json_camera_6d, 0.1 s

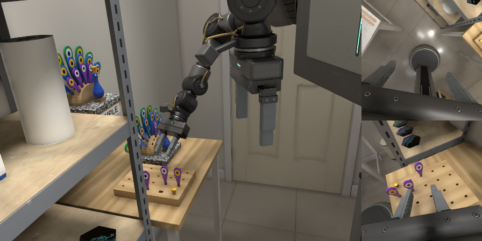R -64 113 1141, -39 87 -30, -83 -19 53, 39. L 126 6 548, 8 92 38, -14 -37 92, 110. Base. Camera 663, -8 -92 -38
{"right": {"position": [-0.064, 0.113, 1.141], "rotation": [-0.404, -0.456, -0.793, -0.827, -0.190, 0.530], "gripper": 0.039}, "left": {"position": [0.126, 0.006, 0.548], "rotation": [-0.987, 0.124, -0.101, -0.141, -0.367, 0.920], "gripper": 0.110}, "base": [0.000, 0.000, 0.000]}

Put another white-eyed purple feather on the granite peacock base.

{"right": {"position": [-0.050, 0.133, 1.126], "rotation": [-0.290, -0.518, -0.805, -0.916, -0.093, 0.390], "gripper": 0.039}, "left": {"position": [0.126, 0.006, 0.548], "rotation": [-0.987, 0.124, -0.101, -0.140, -0.367, 0.920], "gripper": 0.110}, "base": [0.000, 0.000, 0.000]}
